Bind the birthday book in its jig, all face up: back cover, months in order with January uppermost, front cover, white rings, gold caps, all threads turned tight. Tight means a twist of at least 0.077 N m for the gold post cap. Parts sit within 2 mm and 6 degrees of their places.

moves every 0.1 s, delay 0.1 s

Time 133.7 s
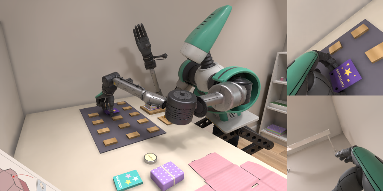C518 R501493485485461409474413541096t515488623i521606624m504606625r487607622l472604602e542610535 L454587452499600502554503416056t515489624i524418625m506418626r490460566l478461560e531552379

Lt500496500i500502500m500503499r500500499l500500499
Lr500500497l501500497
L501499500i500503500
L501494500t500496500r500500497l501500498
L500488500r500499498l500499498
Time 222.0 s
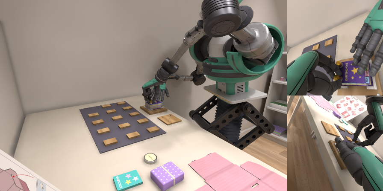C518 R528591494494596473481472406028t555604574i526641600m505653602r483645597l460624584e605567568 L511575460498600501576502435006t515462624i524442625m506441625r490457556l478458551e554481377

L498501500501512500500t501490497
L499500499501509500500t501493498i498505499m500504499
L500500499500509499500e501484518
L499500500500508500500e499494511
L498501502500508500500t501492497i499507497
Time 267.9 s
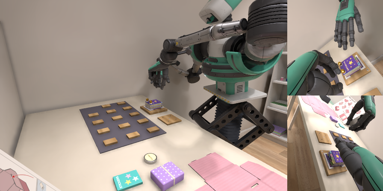C518 R529570498495597477481476405028t555604574i527640601m505653602r482645597l460624584e596564573 L520552448499600502548503412018t515470624i524437625m506437625r490460566l478461559e575490354

hold
R500499500
hold
hold
hold
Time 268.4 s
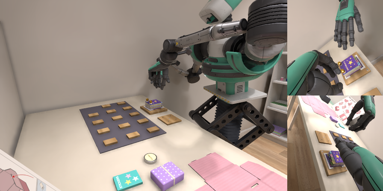C518 R529570498496597477481476405028t555604574i527641601m505653602r482645597l460624584e596564573 L520552448499600502548502412018t515470624i524437625m506437625r490460566l478461559e574490354

hold
Ri500503496
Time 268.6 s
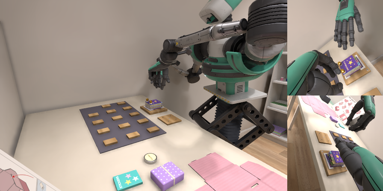C518 R529570498495597477481476405028t555604574i527641601m505653602r482645597l460624584e596564573 L520552448499600502548502412018t515470624i524437625m506437625r490460566l478461559e574490354

done
